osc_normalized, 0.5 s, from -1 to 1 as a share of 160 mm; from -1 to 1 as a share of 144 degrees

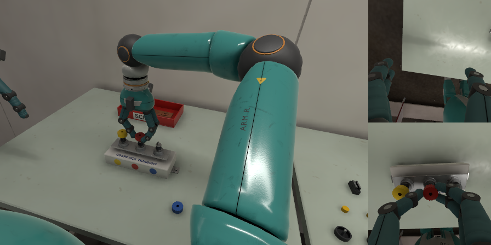R 507 -27 106, 0 -1 -100, -11 -99 1, 19, tips 0 -18 145, 12 18 147, -12 17 146. L 430 318 180, 0 0 -100, 0 -100 0, 126, tips 0 75 145, 12 -74 147, -12 -74 147. Base. Camera 27 -204 482, 83 9 -55, 15 -99 6

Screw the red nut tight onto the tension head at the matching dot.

[0.000, -0.010, 0.004, 0.003, -0.003, 0.346, 0.60, 0.000, -0.025, 0.004, 0.000, 0.026, 0.004, 0.000, 0.022, 0.003, 0.000, 0.000, 0.000, 0.000, 0.000, 0.000, -1.00, 0.000, 0.000, 0.000, 0.000, 0.000, 0.000, 0.000, 0.000, 0.000, 0.000, 0.000, 0.000]
